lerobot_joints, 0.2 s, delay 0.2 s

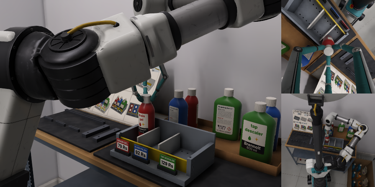R joints 127 47 -111 106 -70 87 146, 486 -159 985, 0 1 -100, 3 100 1, 25, tips 0 -17 198, 16 10 199, -17 11 199. Torso joints 267. Base. Camera -334 -478 1232, 89 37 -26, 38 -92 0
{"j1.pos": 126.6, "j2.pos": 47.5, "j3.pos": -111.0, "j4.pos": 105.7, "j5.pos": -70.0, "j6.pos": 86.7, "j7.pos": 145.5, "grip.pos": 14, "thumb_x.pos": 0.0, "thumb_y.pos": -17.2, "thumb_z.pos": 198.4, "index_x.pos": 16.4, "index_y.pos": 10.2, "index_z.pos": 199.2, "middle_x.pos": -16.7, "middle_y.pos": 10.6, "middle_z.pos": 198.8, "t1.pos": 266.9, "forward.pos": 0.0, "left.pos": 0.0, "turn_left.pos": 0.0}

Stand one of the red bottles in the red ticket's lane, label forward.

{"j1.pos": 127.2, "j2.pos": 47.4, "j3.pos": -111.7, "j4.pos": 105.8, "j5.pos": -69.7, "j6.pos": 86.2, "j7.pos": 145.4, "grip.pos": 8, "thumb_x.pos": 0.0, "thumb_y.pos": -25.2, "thumb_z.pos": 198.4, "index_x.pos": 21.4, "index_y.pos": 13.2, "index_z.pos": 199.2, "middle_x.pos": -22.7, "middle_y.pos": 14.6, "middle_z.pos": 198.8, "t1.pos": 267.0, "forward.pos": 0.1, "left.pos": 0.0, "turn_left.pos": 0.0}
